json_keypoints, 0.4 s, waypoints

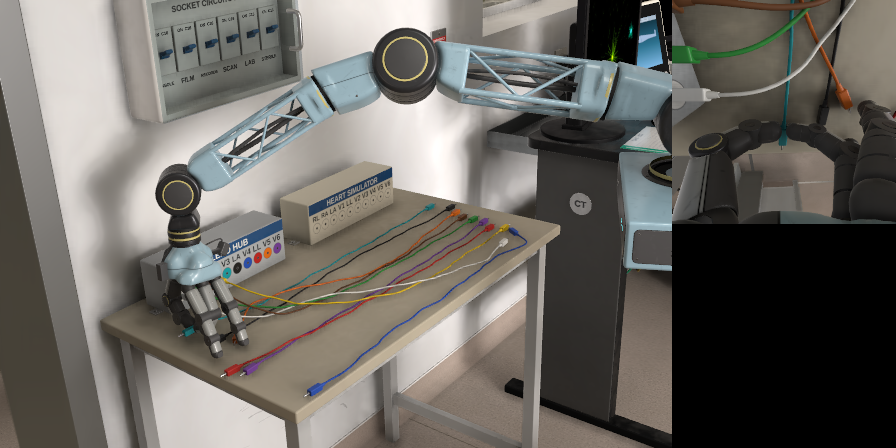R 938 225 16, -2 9 -100, -89 45 6, 5, tips 0 -15 157, 30 103 173, 0 13 159, -30 100 174. Base. Camera 260 1490 799, 27 -88 -38, -96 -27 -6
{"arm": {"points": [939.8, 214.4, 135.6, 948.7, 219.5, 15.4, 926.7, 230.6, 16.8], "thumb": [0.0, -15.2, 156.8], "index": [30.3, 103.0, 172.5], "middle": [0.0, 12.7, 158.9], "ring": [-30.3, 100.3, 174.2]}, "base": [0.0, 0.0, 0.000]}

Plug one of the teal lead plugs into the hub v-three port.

{"arm": {"points": [927.0, 186.7, 192.9, 934.5, 196.9, 73.1, 920.2, 210.8, 75.1], "thumb": [0.0, -3.3, 150.1], "index": [30.3, 95.6, 175.8], "middle": [0.0, -7.7, 146.9], "ring": [-30.3, 94.7, 175.7]}}
